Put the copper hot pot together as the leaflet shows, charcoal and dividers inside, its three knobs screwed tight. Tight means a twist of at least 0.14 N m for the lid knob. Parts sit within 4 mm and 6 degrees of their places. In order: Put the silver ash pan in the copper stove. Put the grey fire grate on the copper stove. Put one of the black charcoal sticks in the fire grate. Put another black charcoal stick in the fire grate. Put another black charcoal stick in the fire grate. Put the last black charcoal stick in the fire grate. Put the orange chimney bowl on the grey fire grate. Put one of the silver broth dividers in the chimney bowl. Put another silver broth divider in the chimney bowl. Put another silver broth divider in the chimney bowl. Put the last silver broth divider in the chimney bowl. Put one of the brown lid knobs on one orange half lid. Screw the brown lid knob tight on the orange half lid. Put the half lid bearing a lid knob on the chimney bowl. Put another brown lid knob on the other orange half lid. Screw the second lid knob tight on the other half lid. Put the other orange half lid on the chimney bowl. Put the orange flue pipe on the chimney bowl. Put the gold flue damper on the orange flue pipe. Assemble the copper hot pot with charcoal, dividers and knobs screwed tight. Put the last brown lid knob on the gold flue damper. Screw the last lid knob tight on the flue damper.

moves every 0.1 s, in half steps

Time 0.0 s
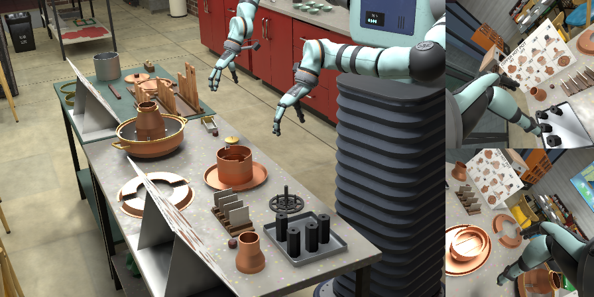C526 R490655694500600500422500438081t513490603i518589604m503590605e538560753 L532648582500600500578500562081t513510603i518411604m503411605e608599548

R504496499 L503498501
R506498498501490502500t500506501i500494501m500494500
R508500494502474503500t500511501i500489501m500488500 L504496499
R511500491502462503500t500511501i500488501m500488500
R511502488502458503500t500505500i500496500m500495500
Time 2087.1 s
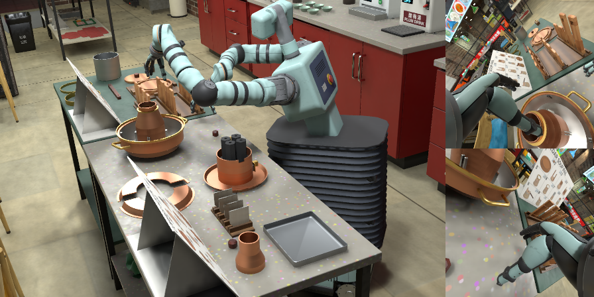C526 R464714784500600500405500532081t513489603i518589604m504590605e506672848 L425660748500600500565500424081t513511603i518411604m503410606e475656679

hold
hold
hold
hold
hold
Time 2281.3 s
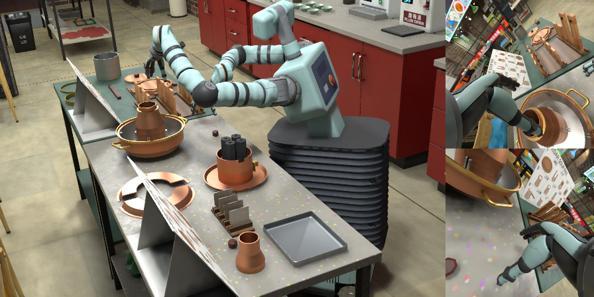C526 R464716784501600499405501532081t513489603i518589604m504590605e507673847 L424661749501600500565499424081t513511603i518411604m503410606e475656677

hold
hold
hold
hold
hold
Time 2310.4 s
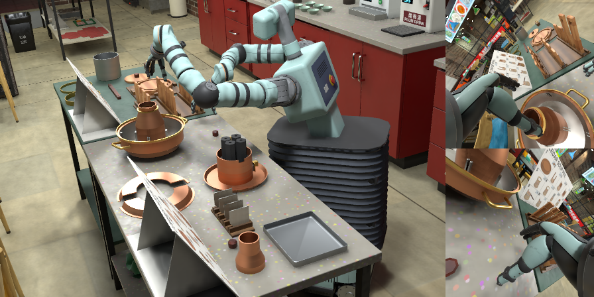C526 R465714782500600500405500532081t513489603i518589604m504590605e506672848 L425660746500600501564501424081t513511603i518411604m503410606e474656679

hold
R501498504
hold
hold
hold
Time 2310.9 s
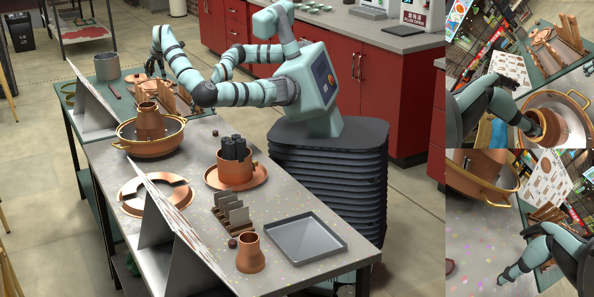C526 R464715783500600500405500532081t513489603i518589604m504590605e506672848 L425661748500600501564500424081t513511603i518411604m503410606e474656679

hold
hold
hold
hold
hold
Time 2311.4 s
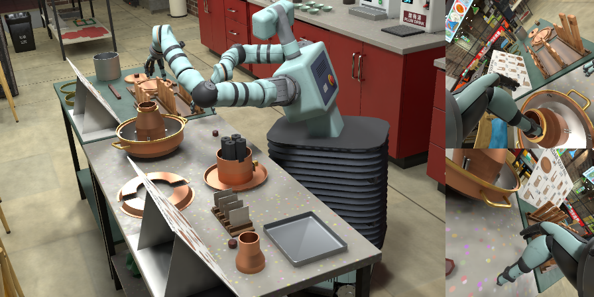C526 R464715783500600500405500532081t513489603i518589604m504590605e507672848 L425661748501600501564500423081t513511603i518411604m503410606e474656679

hold
hold
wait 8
B495505500
B485515500
B478522500
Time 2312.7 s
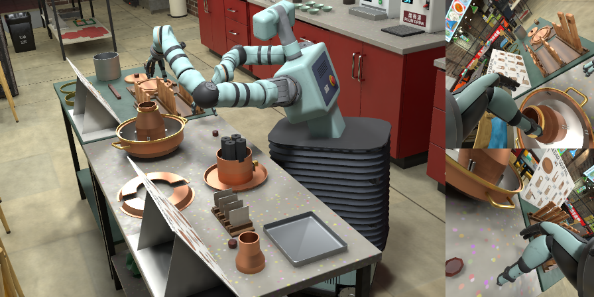C526 R465715781500600499405501532081t513489603i518589604m504590605e508672844 L425661746501600500564499423081t513511603i518411604m503410606e476656675

B477523501
B483517501
hold
hold
hold
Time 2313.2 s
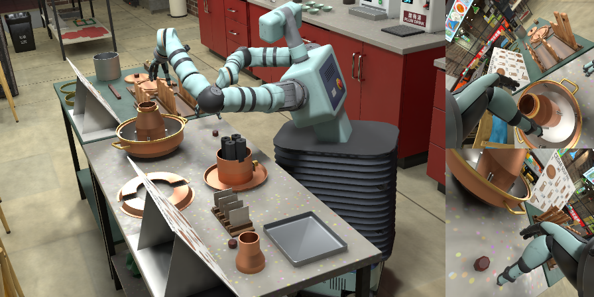C526 R469715771500600499405501532081t513489603i518589604m504590605e512673836 L429661736501600500564500424081t513511603i518411604m503410606e479656667

hold
hold
hold
hold
hold
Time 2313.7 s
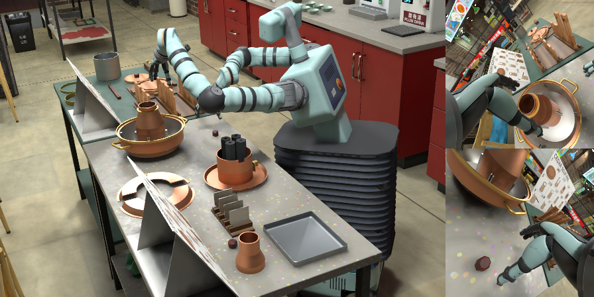C526 R469715770500600500405500532081t513489603i518589604m504590605e512672835 L430661735501600501565500424081t513511603i518411604m503410606e480656666

hold
hold
hold
hold
hold
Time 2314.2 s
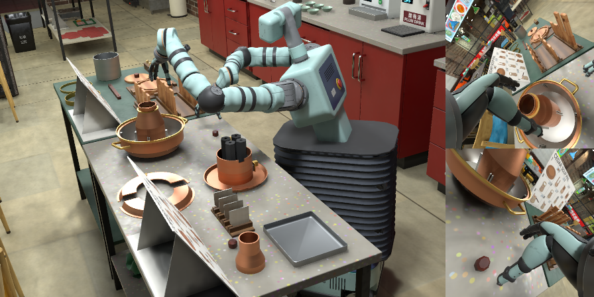C526 R469715770500600500405500532081t513489603i518589604m504590605e512672835 L430661735501600501565500424081t513511603i518411604m503410606e480656666

B504496500
B512487500
B521479500
B524476500
B519481500
